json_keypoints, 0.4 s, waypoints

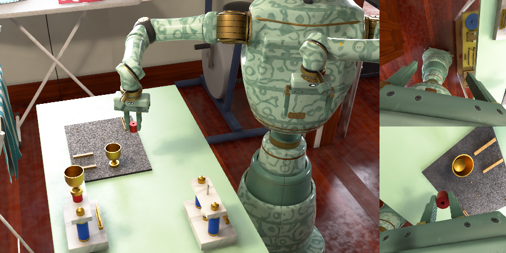R 263 -556 143, -1 0 -100, -5 -100 0, 25. L 348 -16 283, 0 0 -100, 0 -100 0, 110. Base. Camera 1662 -314 1139, -82 -3 -58, -5 100 1
{"right": {"points": [264.6, -555.4, 263.4, 264.6, -533.2, 143.3, 262.3, -578.3, 143.5]}, "left": {"points": [348.3, -16.0, 402.6, 348.5, -80.8, 282.6, 348.4, 49.2, 282.7]}, "base": [0.0, 0.0, 0.000]}

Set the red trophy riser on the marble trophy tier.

{"right": {"points": [375.8, -461.7, 294.1, 374.7, -451.5, 174.1, 376.7, -471.7, 174.1]}, "left": {"points": [348.4, -15.8, 402.4, 348.4, -80.8, 282.4, 348.4, 49.2, 282.5]}}
